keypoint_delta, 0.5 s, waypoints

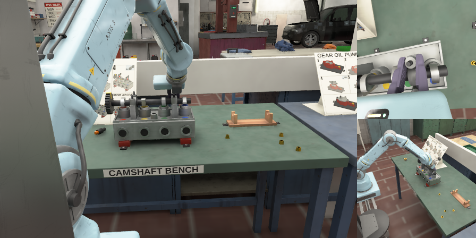R -13 239 923, -3 79 61, 100 0 4, 18. Base. Camera 395, -1 34 94, 100 2 0

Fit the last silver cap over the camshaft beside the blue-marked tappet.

R503502500485500500515500501 B500500500
